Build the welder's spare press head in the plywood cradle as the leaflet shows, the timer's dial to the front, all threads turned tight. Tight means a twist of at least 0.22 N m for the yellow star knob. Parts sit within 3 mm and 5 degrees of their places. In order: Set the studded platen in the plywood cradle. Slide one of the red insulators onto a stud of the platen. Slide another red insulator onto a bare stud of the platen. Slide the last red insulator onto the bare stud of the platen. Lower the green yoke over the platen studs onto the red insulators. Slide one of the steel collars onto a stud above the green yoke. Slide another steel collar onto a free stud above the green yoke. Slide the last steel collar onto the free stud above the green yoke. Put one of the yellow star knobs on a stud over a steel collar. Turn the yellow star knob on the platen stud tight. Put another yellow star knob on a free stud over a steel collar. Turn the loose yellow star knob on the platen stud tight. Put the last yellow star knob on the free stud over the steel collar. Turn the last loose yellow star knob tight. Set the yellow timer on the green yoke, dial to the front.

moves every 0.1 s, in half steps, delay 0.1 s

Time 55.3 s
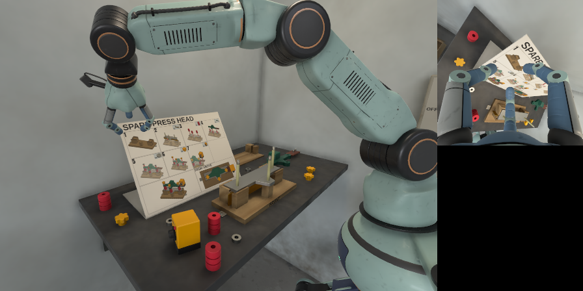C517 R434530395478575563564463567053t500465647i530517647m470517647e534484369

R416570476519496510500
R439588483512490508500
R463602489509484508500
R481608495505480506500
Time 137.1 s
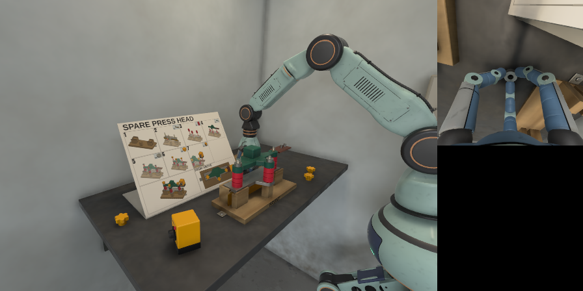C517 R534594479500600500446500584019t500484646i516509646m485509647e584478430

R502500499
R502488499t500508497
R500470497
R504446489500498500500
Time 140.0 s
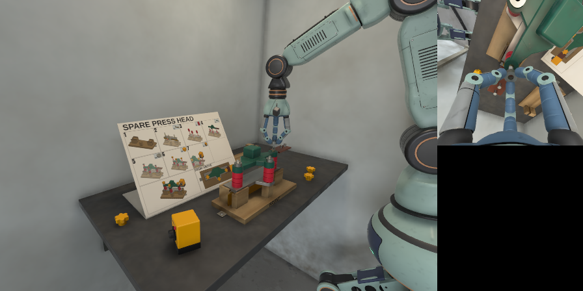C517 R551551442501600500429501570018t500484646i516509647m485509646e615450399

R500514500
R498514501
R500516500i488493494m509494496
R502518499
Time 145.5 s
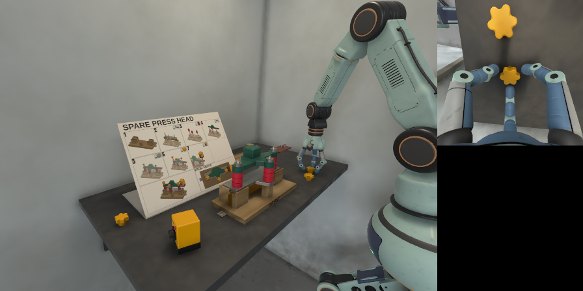C517 R604592475500600500455500589045t500469647i527516647m474515646e613458425

hold
hold
Rt500505500i495497500m504498500
hold
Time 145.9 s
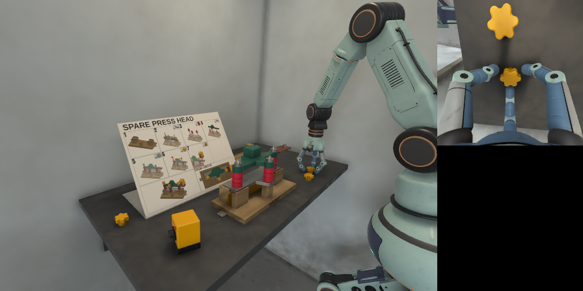C517 R604592475500600500455500589044t500470647i526515647m474515646e613458425

Rt500505500i495497500m504498500
Rt500505500i495497500m504498500
Rt500505500i495497500m504498500
Rt500505500i495497500m504498500
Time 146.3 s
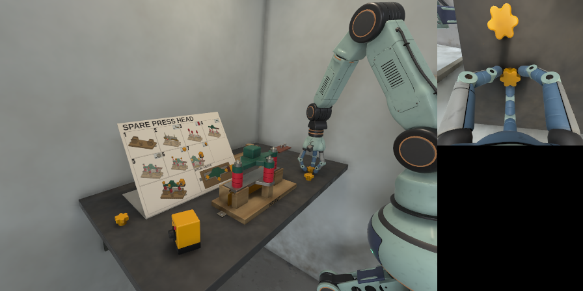C517 R604592475500600500455500589032t500477647i520512647m479512647e613458425

Rt500505498i493496497m506497498
Rt500516492i480488488m519489489
Rt500525486i469482478m530482479
Rt500528484i466480474m533481476
R500490500
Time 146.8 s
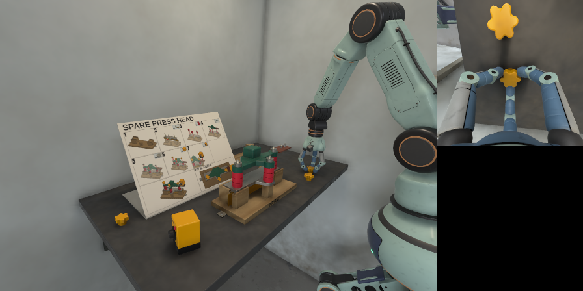C517 R604592475500600500455500589027t500479646i518511646m481511646e613458425

R499476498500498500500t500524486i470482478m530483479
R493462488500488500500t500519491i476485485m524486486
R483450470500474500500
R474444446500456500500
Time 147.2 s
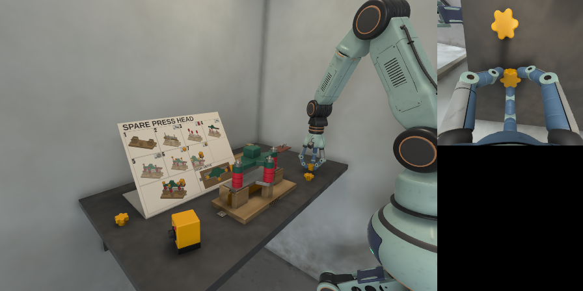C517 R603586473500600500450500586027t500479646i518511646m481511646e615454417

R466444427500440500500t500520489i474484483m526485484
R460446416500430500500
R456446415497426500500t500523488i471483480m528484482
R455448420497424500500t500525486i468481477m531482478
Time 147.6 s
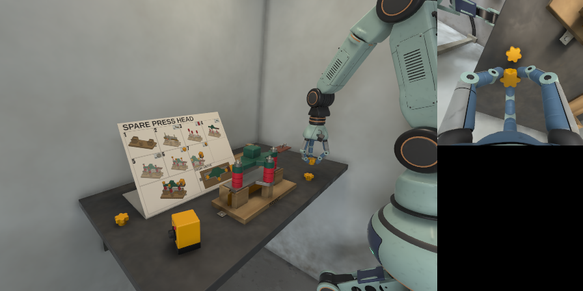C517 R595573457500600501417500555027t500479646i518511646m481511646e621448399

R455450426498422501500t500526485i467480475m533481477
R453454433498420501500
R451458440497416500500
R451462450497418500500
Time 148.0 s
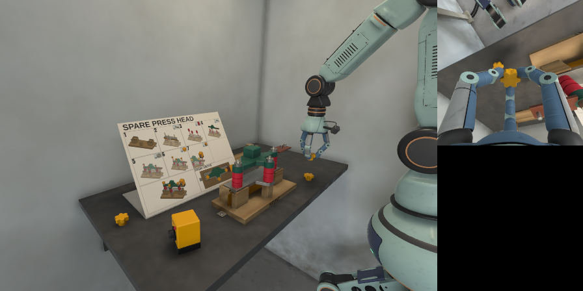C517 R585563441500600501400500499027t500479646i518511646m481511646e629446388

R452466457497420503500
R453466461497418503500
R452468464498416501500
R452470470498418501500
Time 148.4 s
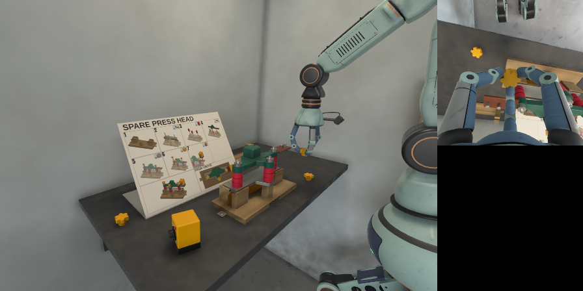C517 R575555432500600500419500441027t500479646i518511646m481511646e633446387

R452472472498420501500
R451474475498420501500
R453476477498420501500
R454476478498420501500
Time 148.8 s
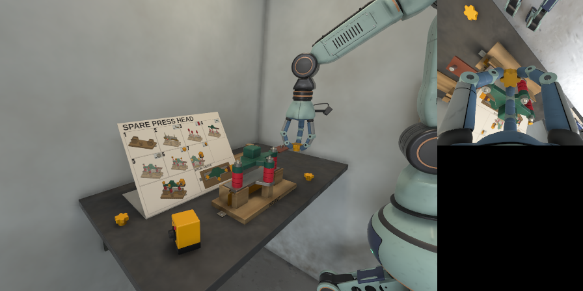C517 R564549426500600500468500405027t500479646i518511646m481511646e632446389

R454476481500418500500
R454476481500418500500
R452476480498418501500
R452474480498418501500
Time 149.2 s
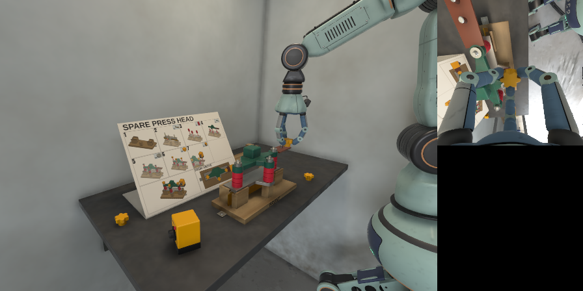C517 R554544421500600500529500404027t500479646i518511646m481511646e628446392

R454476481498420501500
R456482481498426501500
R462494482498434501500
R473508489500452500500
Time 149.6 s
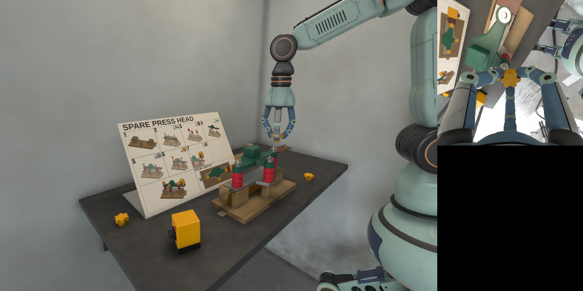C517 R544539417500600500577500436027t500479646i518511646m481511646e622447394

R485520494500472500500
R495522497498488501500t500524487i470481478m530483479
R500512500t500518492i476485485m524486486
hold
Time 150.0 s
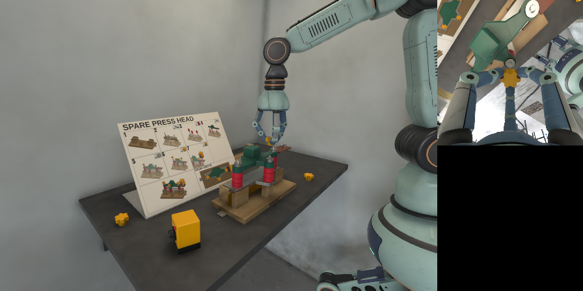C517 R541543415500600499587500451027t500479646i518511646m481511646e619448395

R500500500t500518491
Rt500519491m524487486
hold
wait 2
R500514500
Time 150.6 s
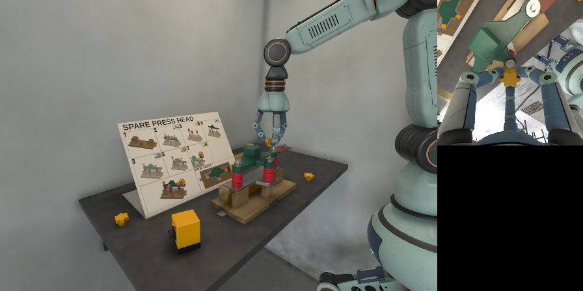C517 R541543415500600499587500451028t500479646i518511646m481511646e619448395

R499528498500498500500
R499534498
R499530498
R500522500
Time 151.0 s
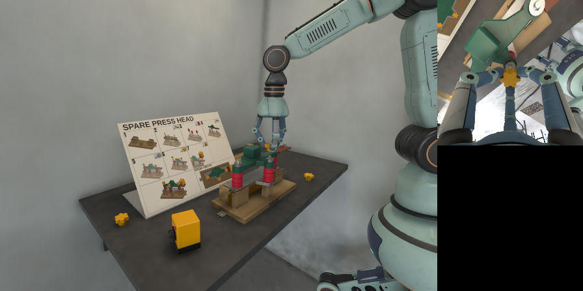C517 R541549415500600499588500452028t500479646i519511646m481511646e617449395

R500514500
R502510499
R502510499
R500506500
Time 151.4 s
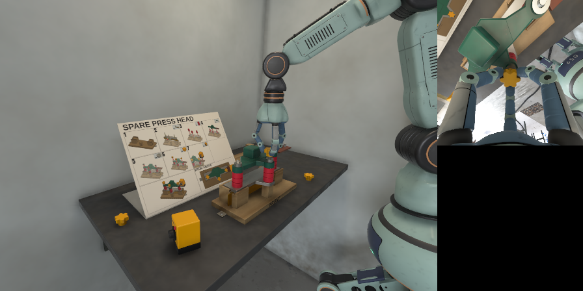C517 R541552415500600499588500452028t500479646i519511646m481511646e616449396

R498502501500504500500
R500502500500524500500t500522489i472484481m527484483
R500502500500550500500t500523488i471483480m528483481
R500502500500576500500t500525486i468481476m531482478
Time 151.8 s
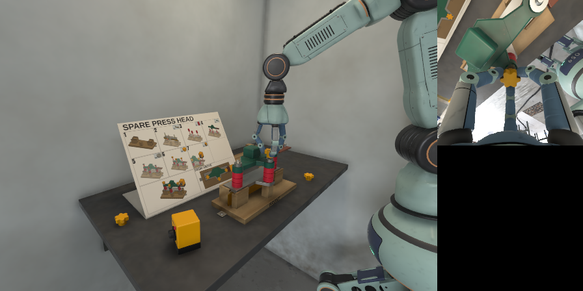C517 R541552415500600499581500442027t500479646i519511646m481512646e616449395

R502502499500594500500t500526485i467481475m532481477
R502502499502602499500
R502500499502604499500
R502500496500600500500
